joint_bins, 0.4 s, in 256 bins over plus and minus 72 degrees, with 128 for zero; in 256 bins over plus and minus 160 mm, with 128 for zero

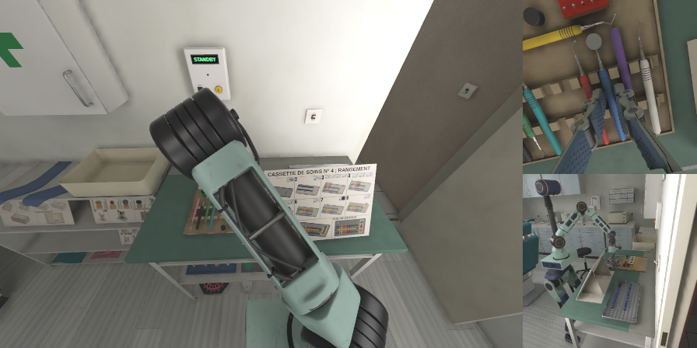R joints -53 43 -33 105 34 42 0, 461 222 39, 0 0 -100, 0 -100 0, 16. Torso joints 421. Base. Camera 3 132 682, 72 -3 -69, -4 -100 0

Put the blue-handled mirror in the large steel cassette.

128 129 129 128 128 127 128 13 128 128 128 128
